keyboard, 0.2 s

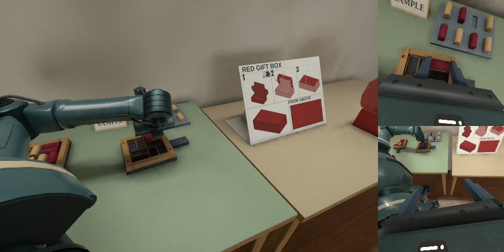R 358 33 -67, -38 62 69, 83 -10 55, 110. L -126 347 478, -27 77 58, 91 1 41, 45. Base. Head 34 34. Camera 1248, 0 56 83, 100 0 0

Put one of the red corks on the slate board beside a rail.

L> f2 x6
